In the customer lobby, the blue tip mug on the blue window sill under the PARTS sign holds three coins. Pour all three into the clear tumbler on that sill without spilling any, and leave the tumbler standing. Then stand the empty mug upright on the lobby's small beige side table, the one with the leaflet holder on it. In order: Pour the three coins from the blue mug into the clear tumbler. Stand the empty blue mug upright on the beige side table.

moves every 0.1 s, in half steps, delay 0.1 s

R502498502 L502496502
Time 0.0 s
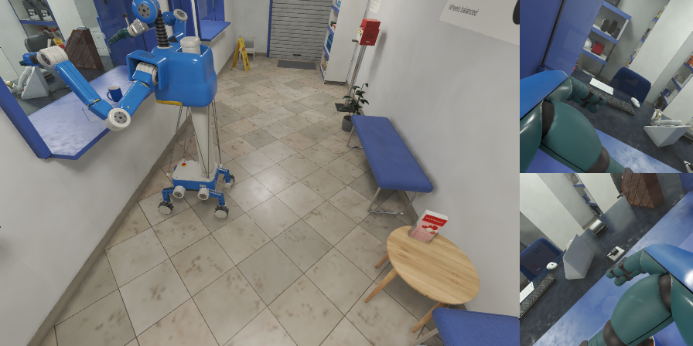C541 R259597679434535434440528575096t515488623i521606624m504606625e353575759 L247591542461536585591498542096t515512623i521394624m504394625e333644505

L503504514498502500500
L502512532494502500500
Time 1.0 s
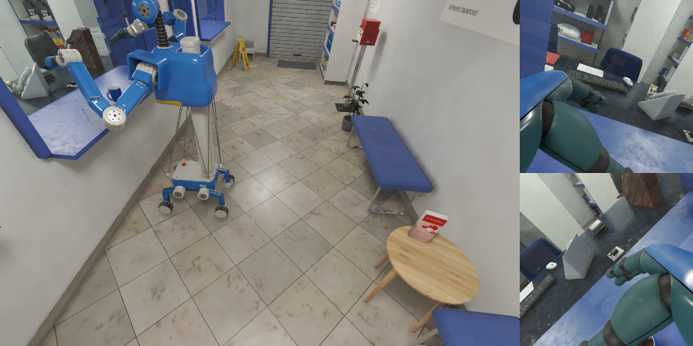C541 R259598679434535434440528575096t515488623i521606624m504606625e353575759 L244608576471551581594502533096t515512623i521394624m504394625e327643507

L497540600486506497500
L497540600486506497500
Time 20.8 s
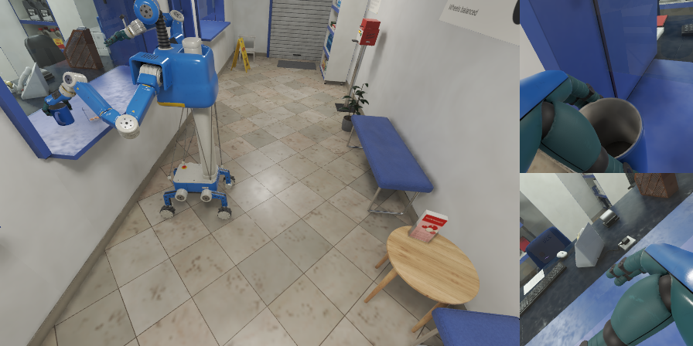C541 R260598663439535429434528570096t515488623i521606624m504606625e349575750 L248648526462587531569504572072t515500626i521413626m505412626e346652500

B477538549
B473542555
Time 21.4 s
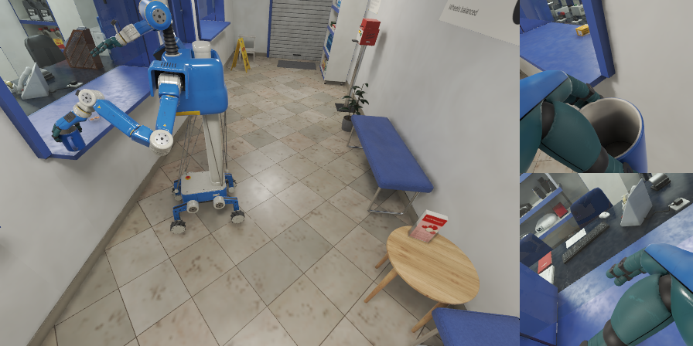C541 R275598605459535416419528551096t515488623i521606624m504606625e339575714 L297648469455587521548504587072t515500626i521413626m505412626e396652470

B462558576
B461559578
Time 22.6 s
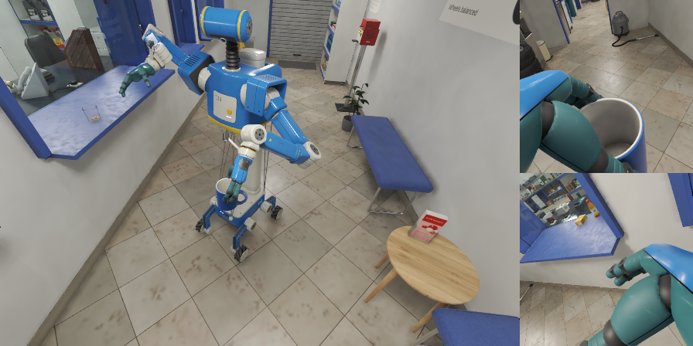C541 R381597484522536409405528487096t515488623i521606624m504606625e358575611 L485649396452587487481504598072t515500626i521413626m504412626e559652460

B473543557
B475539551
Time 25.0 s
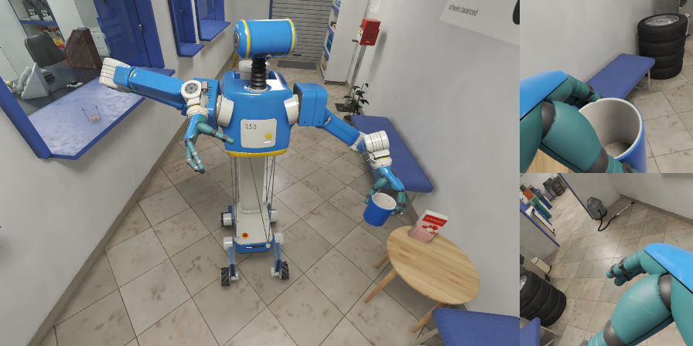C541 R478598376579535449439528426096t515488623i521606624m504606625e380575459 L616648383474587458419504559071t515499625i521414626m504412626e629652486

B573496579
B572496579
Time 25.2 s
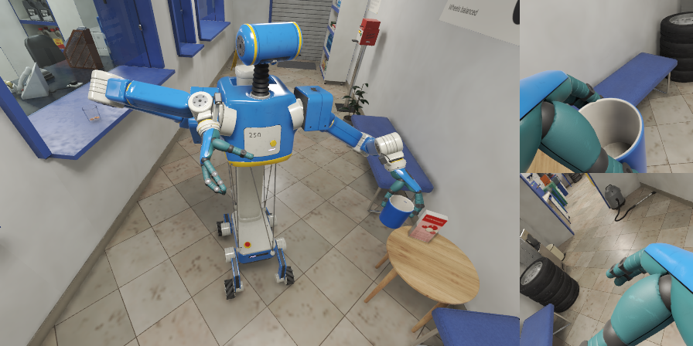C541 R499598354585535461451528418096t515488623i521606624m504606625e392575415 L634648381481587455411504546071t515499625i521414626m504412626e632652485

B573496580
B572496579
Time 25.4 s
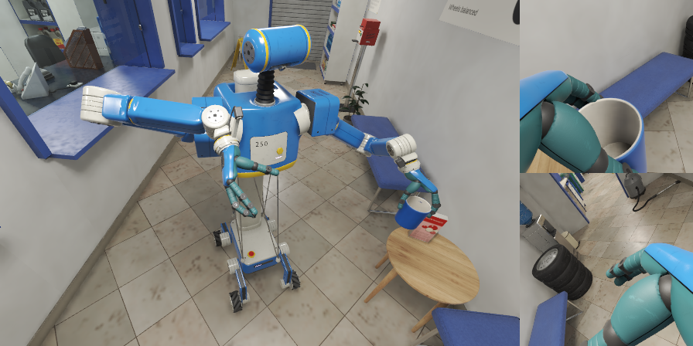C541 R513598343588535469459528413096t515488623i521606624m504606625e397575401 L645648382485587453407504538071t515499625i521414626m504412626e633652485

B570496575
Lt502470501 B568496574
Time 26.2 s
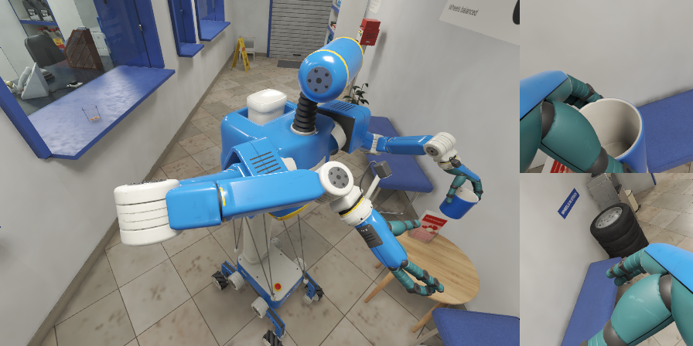C541 R588598308593535507497528404096t515488623i521606624m504606625e460575313 L693648396505587451400504498072t515500625i521414626m504412626e641652487

B536496540
B530497533
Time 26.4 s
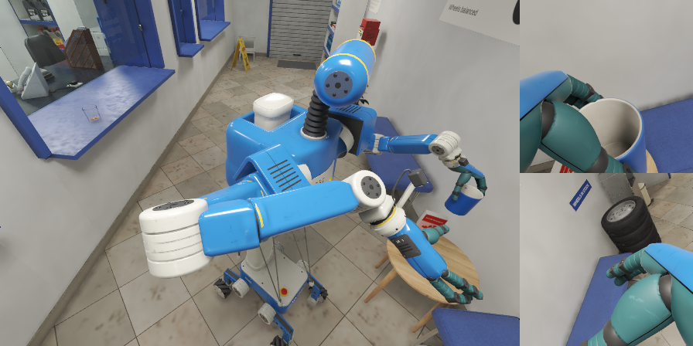C541 R601598306593535513503528404096t515488623i521606624m504606625e474575301 L700649401508587451400504491072t515500625i521414626m504412626e642652487

B524498526
B517498519
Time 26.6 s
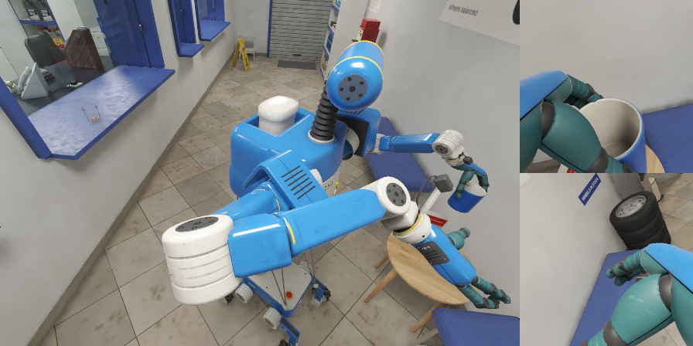C541 R610598305592535517507528404096t515488623i521606624m504606625e485575293 L705648404510587452401504486072t515500625i521414626m504412626e643652488

B510499511
hold
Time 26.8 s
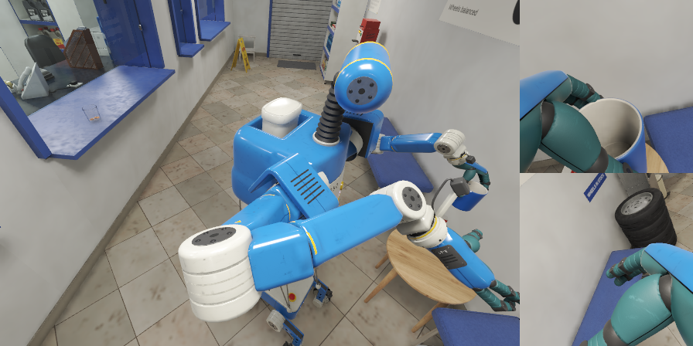C541 R615598304591535520510528404096t515488623i521606624m504606625e491575289 L708649406511587452401504484072t515500625i521414626m504412626e643652488

hold
hold
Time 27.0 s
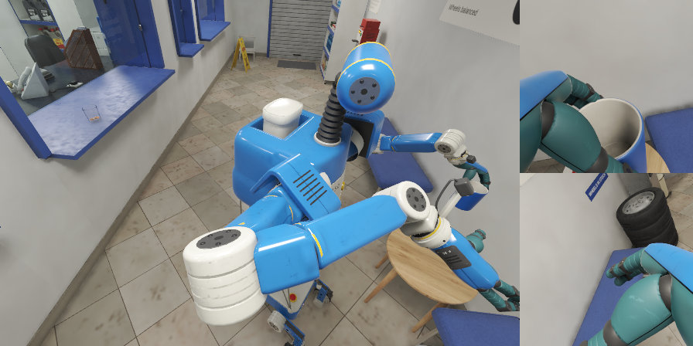C541 R616598304591535520510528404096t515488623i521606624m504606625e493575288 L708649406511587452401504484072t515500625i521414626m504412626e644652488

hold
hold
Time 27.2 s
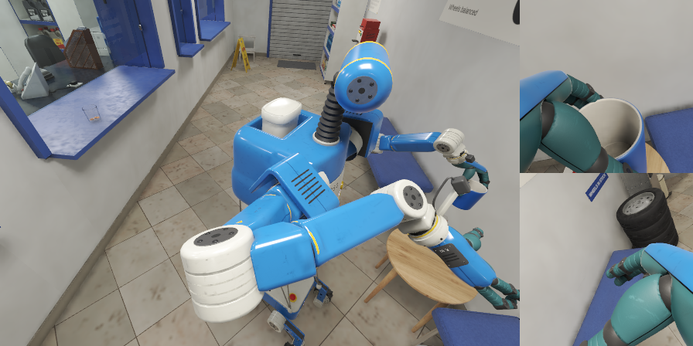C541 R615597305592535520510528404096t515488623i521606624m504606625e493575288 L707648407512587452401504484072t515500625i521414626m504412626e644652488

hold
hold
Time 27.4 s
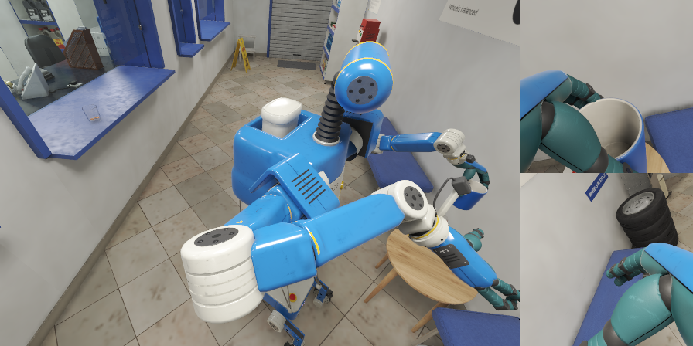C541 R616598304591535520510528404096t515488623i521606624m504606625e493575288 L708648406511587452401504484072t515500625i521414626m504412626e644652488

hold
hold
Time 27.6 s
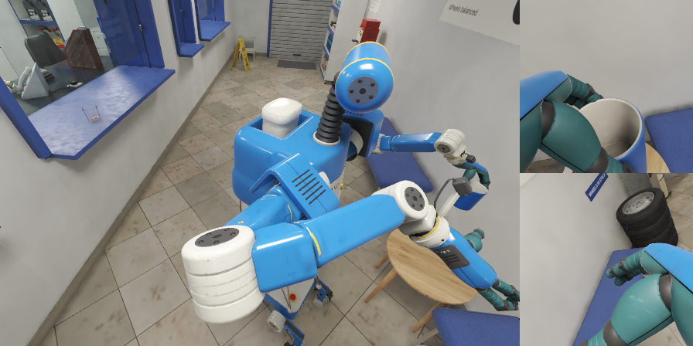C541 R616598305591535520510528404096t515488623i521606624m504606625e493575288 L708648406511587452401504484072t515500625i521414626m504412626e644652488

R496500500 L496498502
R496508500e502510500 L498506500e502510500
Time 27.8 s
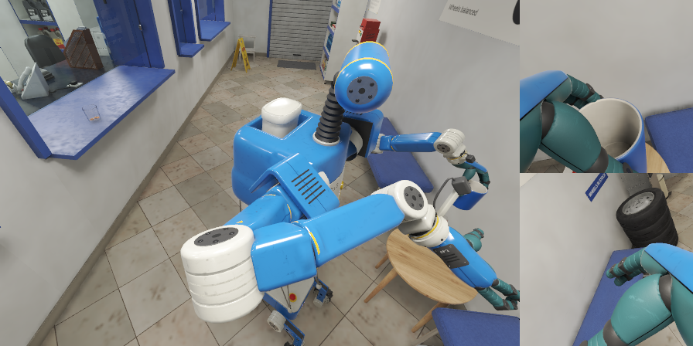C541 R615598305591535520510528404096t515488623i521606624m504606625e493575288 L707648406511587452401504484072t515500625i521414626m504412626e644652488

R496520500e502522500 L498518500e502522498
R496532502e502534500 L498530500e502534498
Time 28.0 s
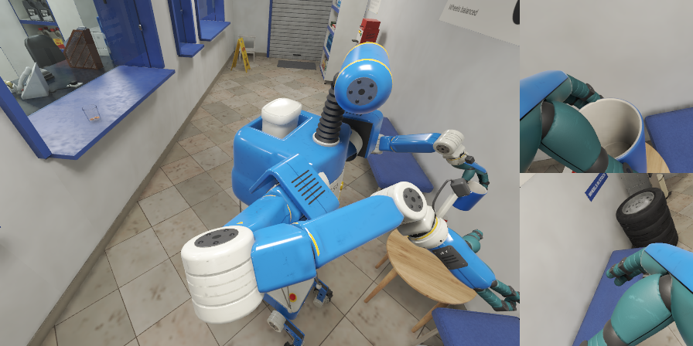C541 R615599305591535520510528404096t515488623i521606624m504606625e493576288 L707650406511587452401504484072t515500625i521414626m504412626e643653488

R498542500e502540500 L496538502e500542500
R498550500e502544500 L496548502e498548502
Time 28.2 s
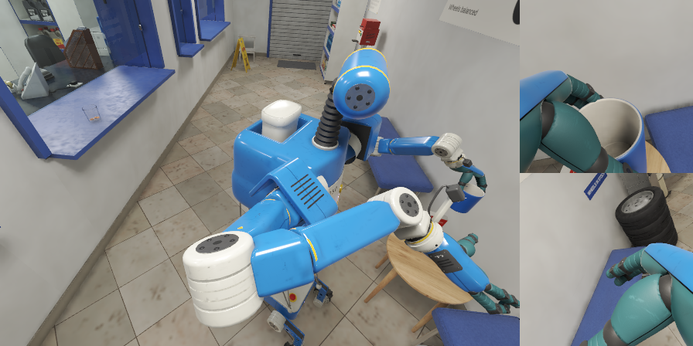C541 R615604305591535520510528404096t515488623i521606624m504606625e493581288 L707655406511587452401504484072t515500625i521414626m504412626e643659488

R496552502e502546500 L496550502e498550500
R496546502e500546500 L498544500e500546500
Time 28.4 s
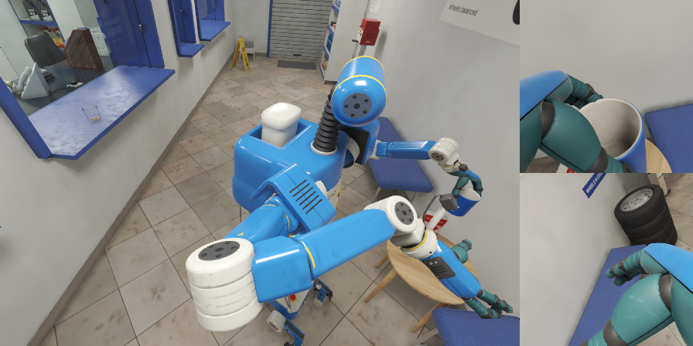C541 R616609304591535520510528404096t515488623i521606624m504606625e493583288 L707659406511587452401504484072t515500625i521414626m504412626e643661488

R496544500e502546500 L498542500e500546500
R496544500e502546500 L498542500e500546500
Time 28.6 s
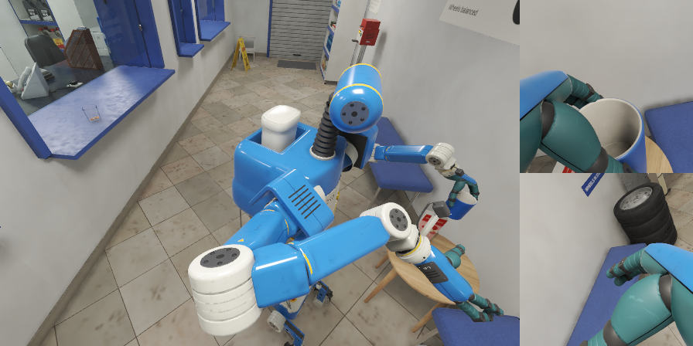C541 R615615305591535520510528404096t515488623i521606624m504606625e493590288 L707666406511587452401504484072t515500625i521414626m504412626e643669488

R496542500e500544500 L496538502e502544498
R496540502e500544500 L498536502e502542500
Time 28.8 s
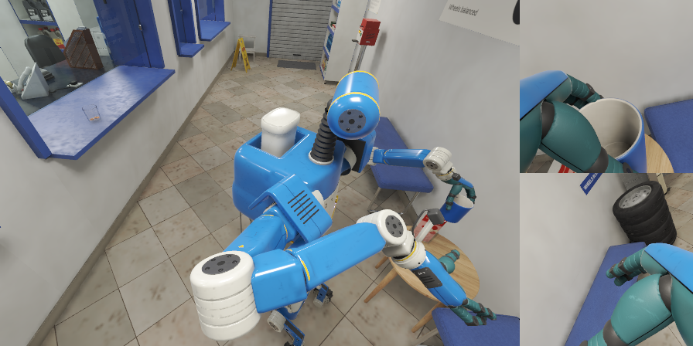C541 R615618305591535520510528404096t515488623i521606624m504606625e493593288 L707669406511587452401504484072t515500625i521414626m504412626e643671488

R496538502e502544500 L498536502e502542500
R496542500e502544500 L498540500e502544500
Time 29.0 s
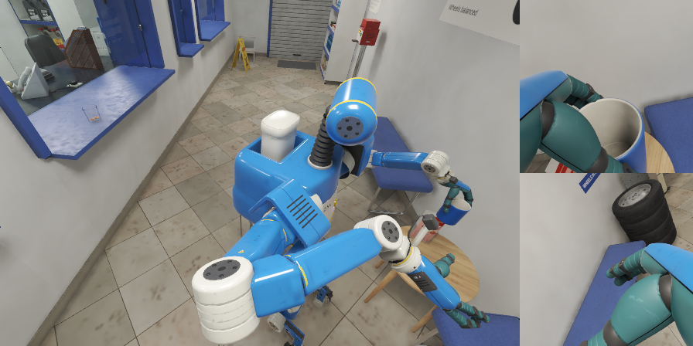C541 R615624305591535520510528404096t515488623i521606624m504606625e493600288 L708675406511587452401504484072t515500625i521414626m504412626e643678488

R498542500e502544500 L496540500e502544498
R498544500e502546500 L496540500e502546500
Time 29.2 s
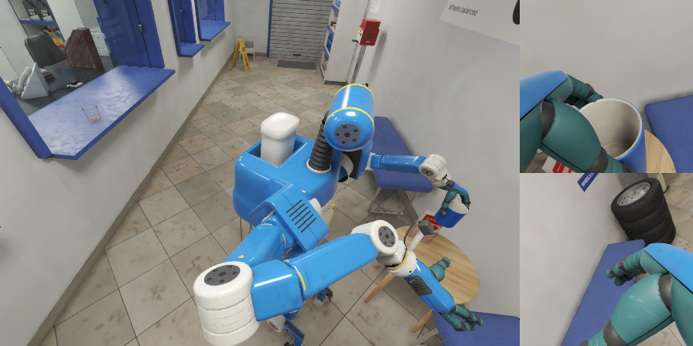C541 R615627305591535520510528404096t515488623i521606624m504606625e493602288 L708678406511587452401504484072t515500625i521414626m504412626e643680488

R498542500e502546500 L496538502e502544500
R496544500e500546500 L498540502e502544500
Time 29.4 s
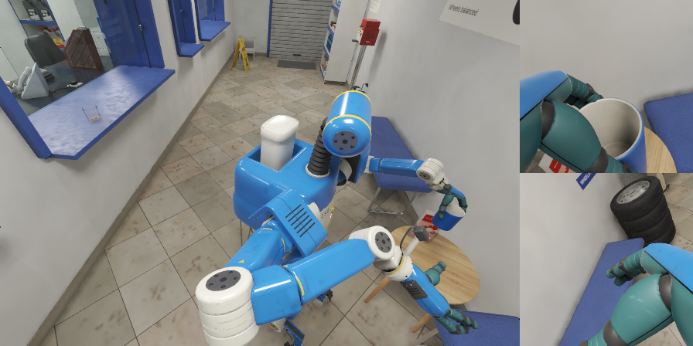C541 R616632305591535520510528404096t515488623i521606624m504606625e493606288 L707683406511587452401504484072t515500625i521414626m504412626e643685488

R496544502e500546500 L498542502e500546498
R496542502e500544500 L498542500e502546498
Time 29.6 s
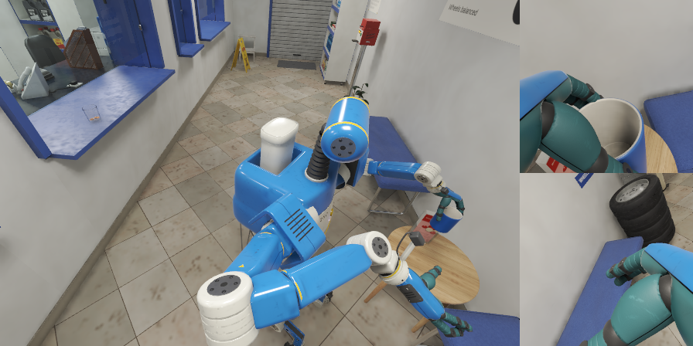C541 R615637304591535520510528404096t515488623i521606624m504606625e493611288 L707687406511587452401504484072t515500625i521414626m504412626e643689489

R496542500e500544500 L498540500e502544498
R496540500e500544500 L498538500e502542500
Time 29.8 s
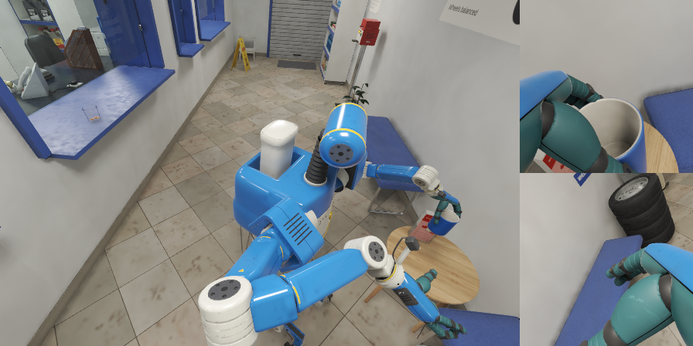C541 R615641305591535520510528404096t515488623i521606624m504606625e493616288 L707692406511587452401504484072t515500625i521414626m504412626e643694488

R498538500e502544500 L496534502e504540500
R498528502e502542500 L496524502e508536499
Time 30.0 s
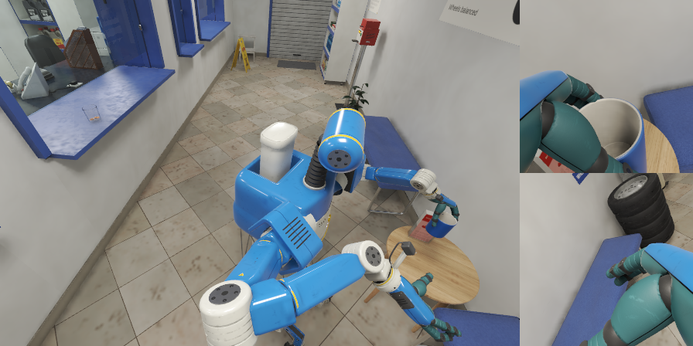C541 R615645305591535520510528404096t515488623i521606624m504606625e493620288 L708696406511587452401504484072t515500625i521414626m504412626e643698488

R498518502e500528500 L498514502e506526496
Le502512498
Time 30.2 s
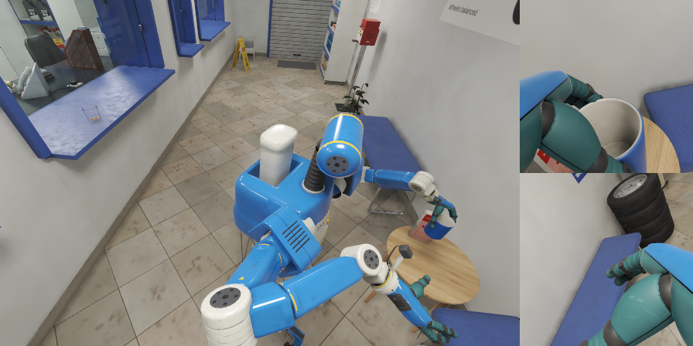C541 R616648305591535520510528404096t515488623i521606624m504606625e493625288 L707699406512587452401504484072t515500625i521414626m504412626e643702488

R496498500
L496496500
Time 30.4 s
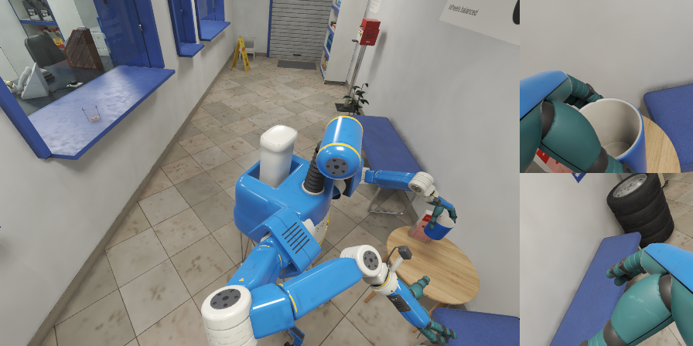C541 R616649305591535520510528404096t515488623i521606624m504606625e493626288 L708699406511587452401504484072t515500625i521414626m504412626e644704488

hold
hold
L500496502
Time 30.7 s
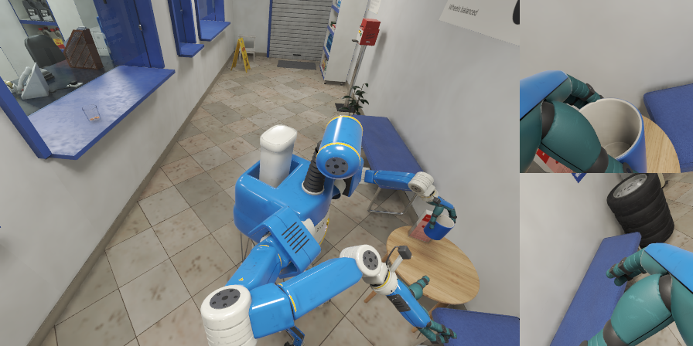C541 R615649305591535520510528404096t515488623i521606624m504606625e493626288 L707700406511587452401504484072t515500625i521414626m504412626e644704488

L516504505500494500500
L533516509500488500500
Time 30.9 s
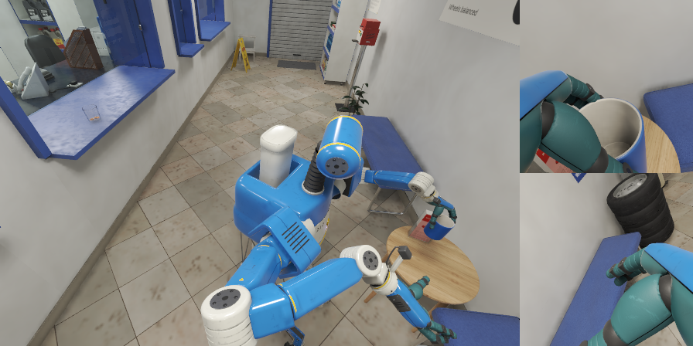C541 R615649305591535520510528404096t515488623i521606624m504606625e493626288 L709700407512587452402504482072t515500625i521414626m504412626e644704488

L553532510500480498500t503469501m502515498
L565544513500474498500
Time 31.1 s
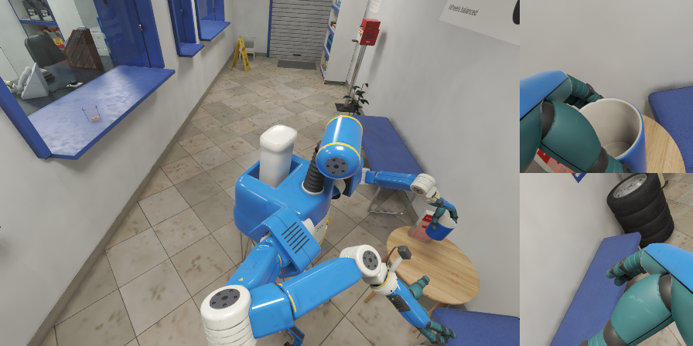C541 R615649305591535520510528404096t515488623i521606624m504606625e493626288 L712702407514587453402504478072t515500625i521414626m504412626e644704487

L567558515502468498500
L565570515502466500500
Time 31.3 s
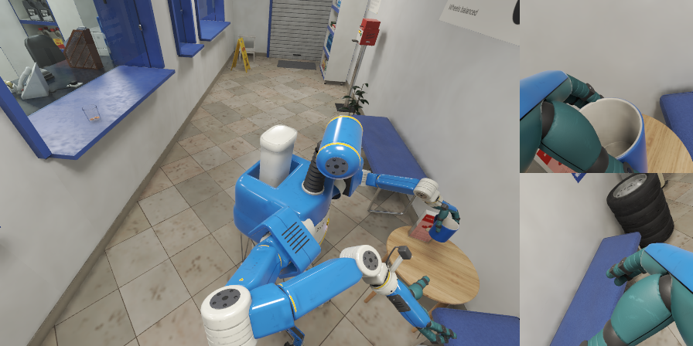C541 R615649305591535520510528404096t515488623i521606624m504606625e493626288 L720708409519587454405504469072t516500626i522414626m505412627e644706485

L555580512500468498500
L545588509500470498500e494534469
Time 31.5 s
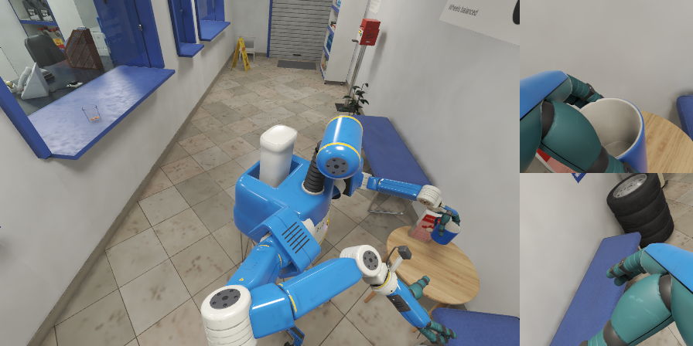C541 R615649305591535520510528404096t515488623i521606624m504606625e493626288 L726715410523587457409504458072t516500626i522414626m505412627e645708482

L534596507500470498500e490536469
L528596504500472498500e489536465
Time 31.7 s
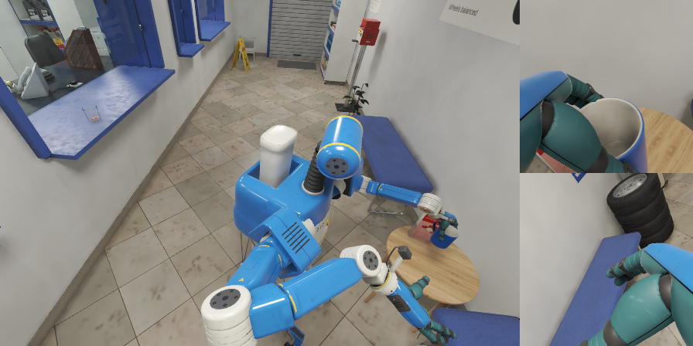C541 R615649305591535520510528404096t515488623i521606624m504606625e493626288 L731725411528587460414504449072t516500626i522414626m505412627e644712479

L520598503500474498500e485538463
L514600503502474498500e483538463
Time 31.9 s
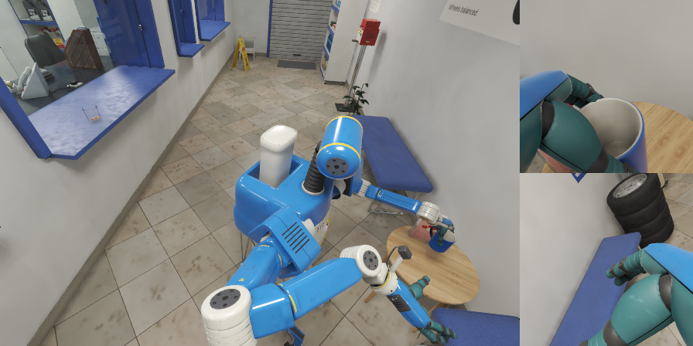C541 R615649305591535520510528404096t515488623i521606624m504606625e493626288 L734735412532587463419505441072t516500626i522414626m505412627e643715476

L508602503502480498500e482534467
L504600500500486498500e482530471
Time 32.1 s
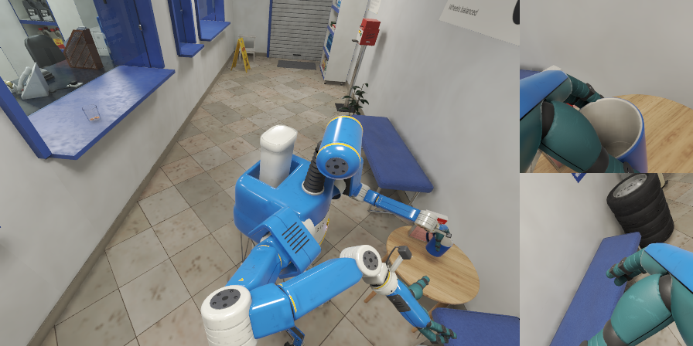C541 R615649305591535520510528404096t515488623i521606624m504606625e493626288 L736746412535587466425505435072t516500626i522414626m505412627e642719472

L502592502
L500582502500498500500
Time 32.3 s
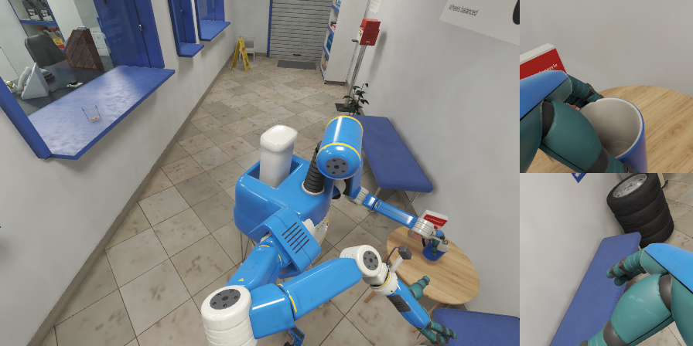C541 R615649305591535520510528404096t515488623i521606624m504606625e493626288 L736757412537587468427505432072t516500626i522414626m505412627e640722469

L500564502
L498546500
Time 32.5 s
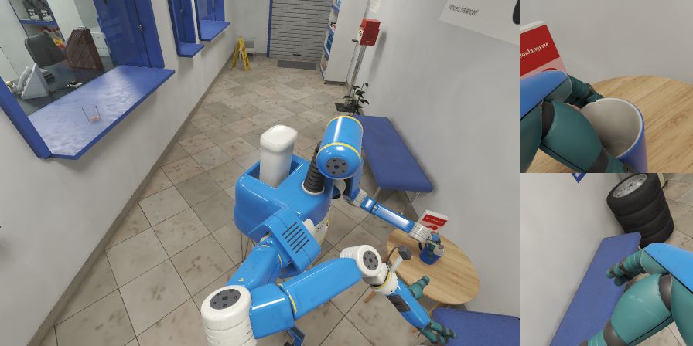C541 R615649305591535520510528404096t515488623i521606624m504606625e493626288 L737765412537587468427505431072t516500626i522414626m505412627e638724467

L498530500
L498522502
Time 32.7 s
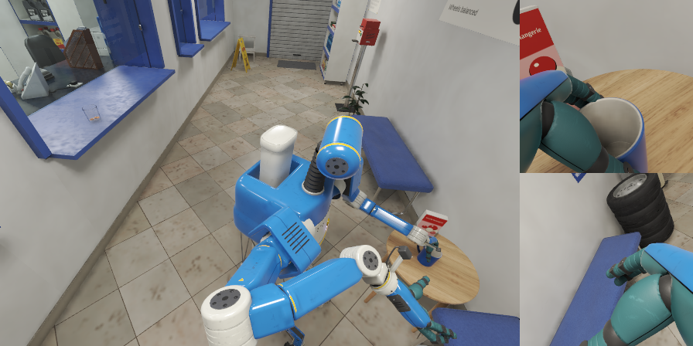C541 R615649305591535520510528404096t515488623i521606624m504606625e493626288 L737770412537587468427505432072t516500626i522414626m505412627e637726466

L498514502
L498510500
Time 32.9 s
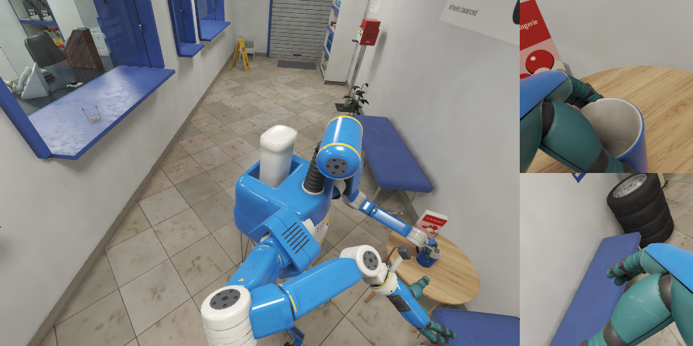C541 R615649305591535520510528404096t515488623i521606624m504606625e493626288 L737772413537587468427506431072t516500626i522414626m505412627e637726465

L498504500
hold
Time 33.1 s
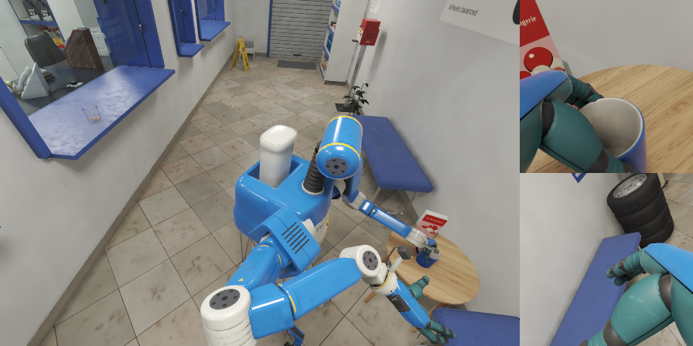C541 R615649304592535520510528404096t515488623i521606624m504606625e493626288 L737773412537587468427506431072t517500626i522414626m505412627e636726465

hold
Lt501477501i498523497m500512498
Lt500492501i499508500m500504500
Lt500501500i500499500m500499500
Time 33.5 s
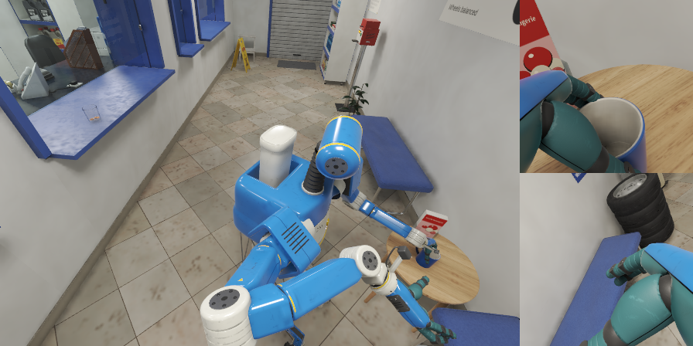C541 R615649304592535520510528404096t515488623i521606624m504606625e493626288 L737773412537587468427506432072t517500626i522413626m505412627e636727465

Lt500504500i500497500m500497500
Lt499504500i500496500m500495500
L498502502t499507499i499486500m500481499
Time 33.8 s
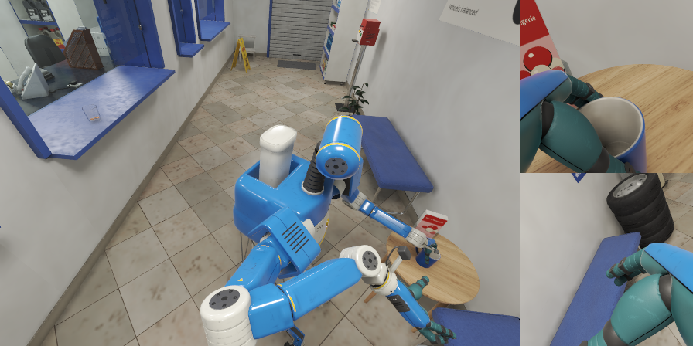C541 R615649304591535520510528404096t515488623i521606624m504606625e493626288 L737773412537587468427506432081t517505625i522410625m505409627e636727465

Lt498507498i499485499
Lt498506498i499488498m500489499
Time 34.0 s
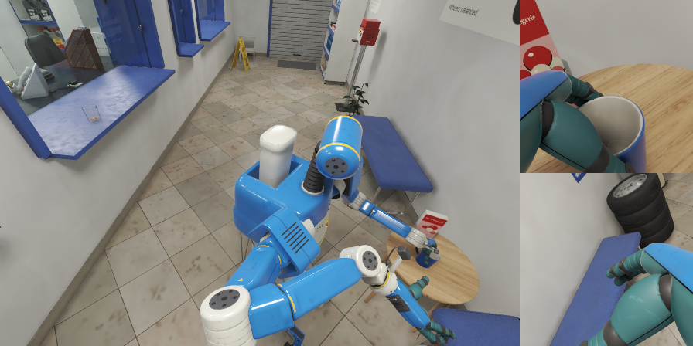C541 R615649304592535520510528404096t515488623i521606624m504606625e493626288 L737773412537587468427506432089t517508624i522404626m505404627e636727465

Lt498505498i499491496
Lt499502499i499497498
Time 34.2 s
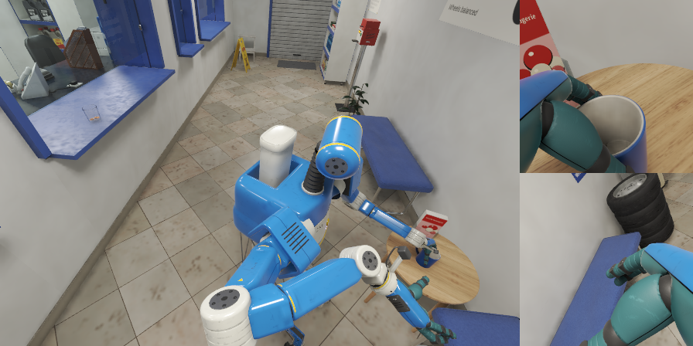C541 R615649304591535520510528404096t515488623i521606624m504606625e493626288 L737774412537587468427506431096t515512623i521395624m505392626e636727465

L498494502t500499500i500501500
L492480505
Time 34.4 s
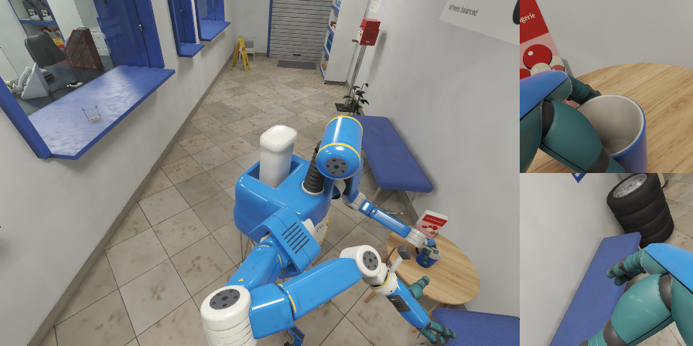C541 R615649304591535520510528404096t515488623i521606624m504606625e493626288 L737774412537587468427506431096t514515622i521393623m505393626e636727465

L485464511t501498501e498492524
L479444516e495488536
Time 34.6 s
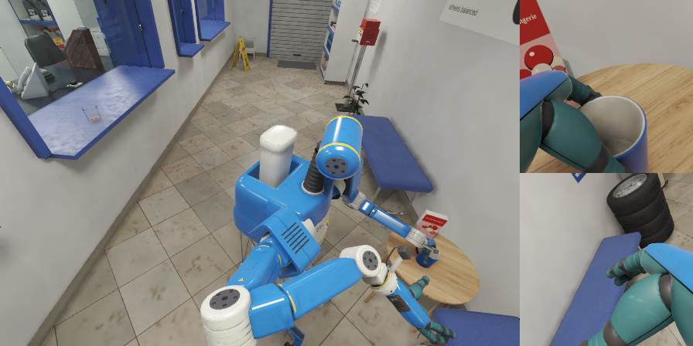C541 R615649304591535520510528404096t515488623i521606624m504606625e493626288 L736773413537587468427506431096t515514622i521396625m505393626e636727465

L474430522e495486542
L472420526i500496499e493484542
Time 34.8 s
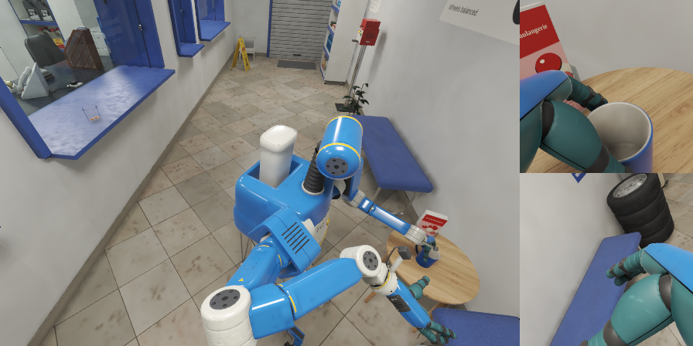C541 R615649304591535520510528404096t515488623i521606624m504606625e493626288 L734768414537587468427506431096t515512623i521398625m505393626e635725469

L472414526e495482542
L472412526e497480538
